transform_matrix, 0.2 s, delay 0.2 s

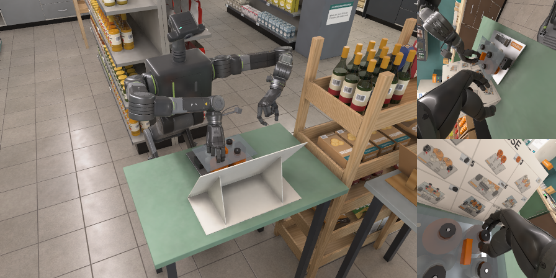R 447 -16 97, 0 0 -100, 92 -38 0, 32, tips 15 24 124, 24 70 125, 6 70 125, -10 40 66, -22 39 59. L 418 258 172, 48 4 -88, 6 99 8, 45, tips 15 -17 124, 24 -76 125, 6 -77 125, -10 -40 66, -21 -39 59. Base. Camera 1319 -508 992, -70 35 -63, 46 89 -1
right matrix: 0.383 0.924 -0.005 0.447 0.924 -0.383 -0.002 -0.016 -0.003 -0.004 -1.000 0.097; gripper: 0.032; thumb: 0.015 0.024 0.124; index: 0.024 0.070 0.125; middle: 0.006 0.070 0.125; ring: -0.010 0.040 0.066; little: -0.022 0.039 0.059
left matrix: -0.874 0.065 0.481 0.418 0.098 0.994 0.043 0.258 -0.475 0.085 -0.876 0.172; gripper: 0.045; thumb: 0.015 -0.017 0.124; index: 0.024 -0.076 0.125; middle: 0.006 -0.077 0.125; ring: -0.010 -0.040 0.066; little: -0.021 -0.039 0.059
base: 0.000 0.000 0.000

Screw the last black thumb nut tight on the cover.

right matrix: 0.218 0.976 0.003 0.447 0.976 -0.218 -0.004 -0.017 -0.003 0.004 -1.000 0.097; gripper: 0.023; thumb: 0.015 0.026 0.124; index: 0.023 0.067 0.125; middle: 0.006 0.065 0.126; ring: -0.010 0.041 0.066; little: -0.021 0.039 0.059
left matrix: -0.874 0.065 0.481 0.418 0.098 0.994 0.044 0.258 -0.476 0.086 -0.875 0.172; ring: -0.010 -0.040 0.065
